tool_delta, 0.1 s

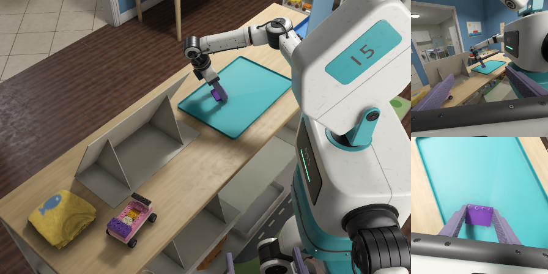R 64 1076 1254, 40 90 16, 37 0 -93, 63. L 122 796 406, -10 7 99, 100 0 10, 128. Base. Camera 1099, 0 73 68, 100 0 0

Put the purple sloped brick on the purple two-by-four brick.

R511502481501500498490 L500500500500500500500 B500500500
